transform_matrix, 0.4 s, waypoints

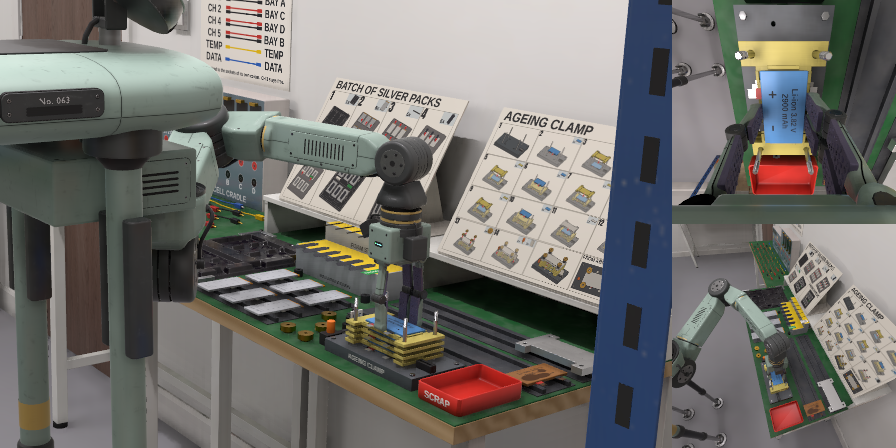R 602 -87 879, 0 0 -100, 100 -3 0, 47. Base. Camera -547 -1298 1424, 63 74 -23, 77 -64 4
matrix: 0.033 0.999 -0.002 0.602 0.999 -0.033 -0.004 -0.087 -0.004 -0.002 -1.000 0.879; gripper: 0.047
base: 0.000 0.000 0.000

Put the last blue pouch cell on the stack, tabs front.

matrix: 0.033 0.999 -0.002 0.602 0.999 -0.033 -0.004 -0.087 -0.004 -0.002 -1.000 0.877; gripper: 0.062
